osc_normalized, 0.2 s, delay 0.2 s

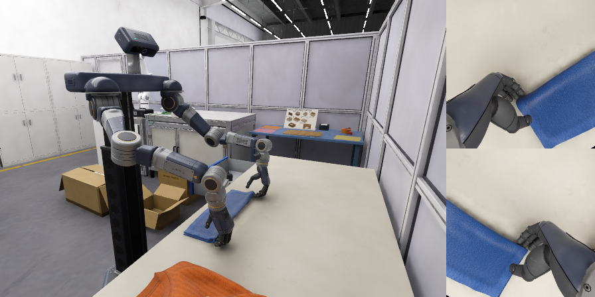R 578 -193 837, -59 13 -79, 81 9 -59, 45, tips 15 17 125, 21 77 125, 4 76 125, -13 76 122, -28 77 109. L 574 202 837, -59 -15 -79, -80 8 59, 43, tips 15 -17 124, 21 -76 126, 4 -75 125, -13 -76 122, -28 -76 110. Base. Camera 956 -849 1346, -45 86 -25, 89 46 1

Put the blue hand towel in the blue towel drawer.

[0.002, 0.001, 0.001, 0.000, -0.007, 0.000, 0.08, 0.000, 0.000, 0.000, 0.000, 0.000, 0.000, 0.000, 0.000, 0.000, 0.000, 0.000, 0.000, 0.001, 0.007, 0.001, 0.002, 0.000, 0.001, 0.000, -0.006, 0.000, 0.07, 0.000, 0.000, 0.000, 0.000, 0.000, 0.000, 0.000, 0.000, 0.000, 0.000, 0.000, 0.000, 0.000, 0.000, 0.000, 0.000, 0.000, 0.000]
